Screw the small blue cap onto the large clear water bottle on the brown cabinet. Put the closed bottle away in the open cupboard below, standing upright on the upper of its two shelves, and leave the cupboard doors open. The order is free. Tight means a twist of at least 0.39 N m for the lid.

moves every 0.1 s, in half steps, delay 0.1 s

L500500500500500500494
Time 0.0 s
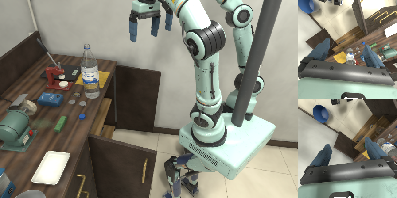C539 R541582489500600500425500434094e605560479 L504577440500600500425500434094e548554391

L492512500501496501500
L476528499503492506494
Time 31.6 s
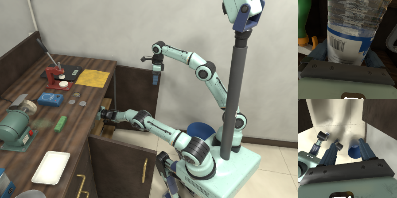C539 R527684525500600500501500600062e590636486 L412740506403500525475500403094e510696447

L603500473
L619500469
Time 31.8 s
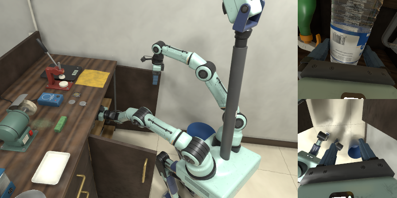C539 R527684525500600500501500600062e590636486 L418740505403500525475500403094e510690447

L629500468
L627500466
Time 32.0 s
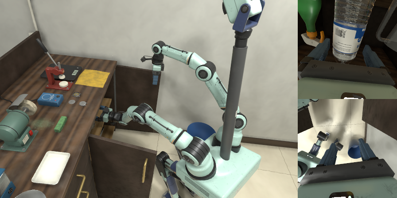C539 R527684525500600500501500600062e590636486 L427740502403500525475500403094e510683447

L612500470
L583500476500500500500
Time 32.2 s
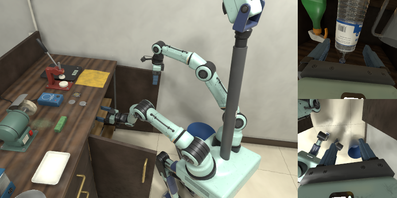C539 R527684525500600500501500600062e590636486 L437740500403500525475500403094e511677447

L554500486
hold
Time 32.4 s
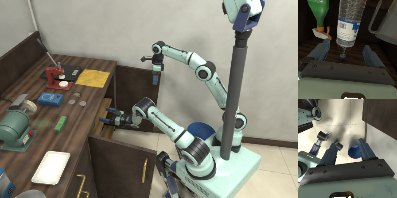C539 R527684525500600500501500600062e590636486 L445740497403500525475500403094e512674447

hold
L503502500
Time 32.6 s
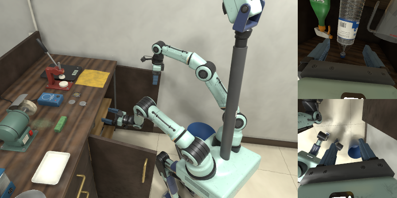C539 R527684525500600500501500600062e590636486 L448739497403500525475500403094e513673447

hold
hold
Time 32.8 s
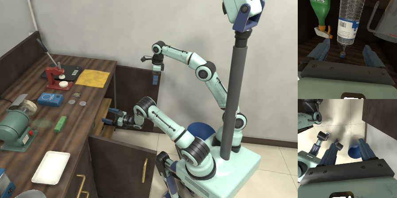C539 R527684525500600500501500600062e590636486 L449739496403500525475500403094e513673447

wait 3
L499502501
hold
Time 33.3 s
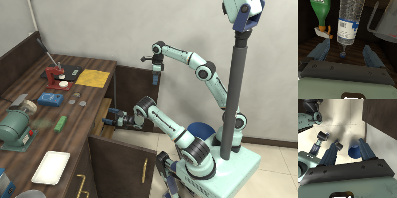C539 R527684525500600500501500600062e590636486 L449740497403500525475500403094e513673448

hold
hold
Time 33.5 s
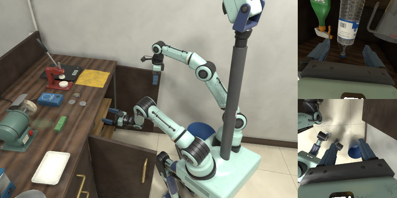C539 R527684525500600500501500600062e590636486 L449740497403500525475500403094e513674448

hold
hold
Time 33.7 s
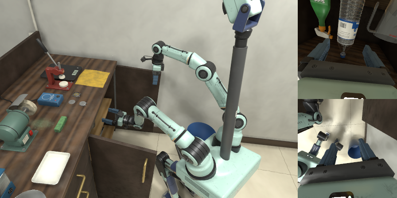C539 R527684525500600500501500600062e590636486 L449740497403500525475500403094e513674448

hold
hold
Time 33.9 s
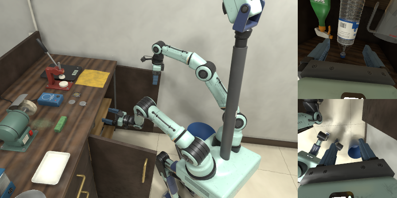C539 R527684525500600500501500600062e590636486 L449740497403500525475500403094e513674448

hold
hold
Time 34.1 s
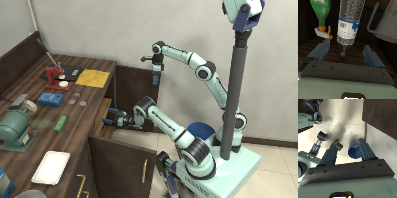C539 R527684525500600500501500600062e590636486 L449740497403500525475500403094e513674448

done
